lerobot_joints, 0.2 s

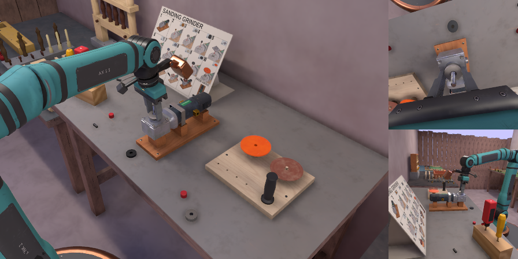R joints -49 -10 112 -2 73 19, 397 381 145, 9 5 -99, -51 86 0, 38. Base. Camera 341 -538 810, 16 76 -63, 98 -20 0
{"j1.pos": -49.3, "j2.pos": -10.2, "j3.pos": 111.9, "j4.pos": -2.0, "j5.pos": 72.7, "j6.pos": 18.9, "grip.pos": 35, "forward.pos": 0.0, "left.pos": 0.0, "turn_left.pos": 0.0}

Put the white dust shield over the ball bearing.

{"j1.pos": -49.3, "j2.pos": -10.1, "j3.pos": 112.2, "j4.pos": -1.9, "j5.pos": 72.3, "j6.pos": 18.9, "grip.pos": 26, "forward.pos": -0.1, "left.pos": 0.0, "turn_left.pos": 0.0}
